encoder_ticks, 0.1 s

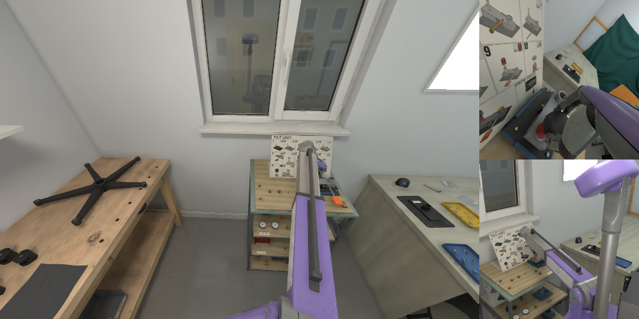R joints 31 92 260 -36 -82 75, 677 -489 134, 0 -1 -100, -23 -97 1, 37, tips 16 20 121, 24 72 123, 6 73 123, -8 29 64, -17 31 56. Torso joints 702. Base. Camera 41 149 798, 79 -18 -59, -23 -97 0
2395,3100,260,1640,1120,2897,37,16,20,121,24,72,123,6,73,123,-8,29,64,-17,31,56,702,0,0,2048

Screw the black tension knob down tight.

2394,3101,260,1642,1125,2893,22,14,54,108,21,51,118,6,55,117,-8,29,63,-16,31,56,703,0,0,2048
